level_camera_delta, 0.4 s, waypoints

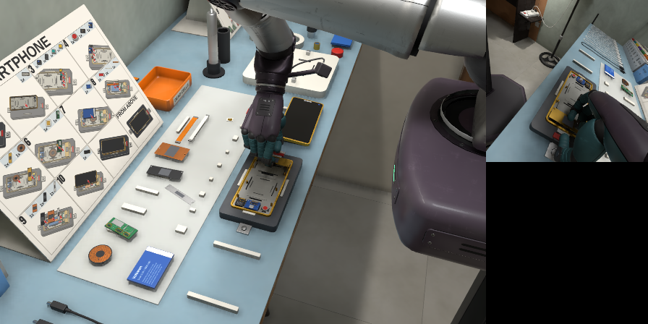R 68 660 752, 11 99 -4, -33 0 -94, 12, tips 18 26 107, 18 64 106, 7 43 74, -10 40 66, -22 40 59. Camera 674, 0 66 75, 100 -1 0

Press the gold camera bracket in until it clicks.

R498500496500500500515t500500500i495530506m500500500r500500500l500500499
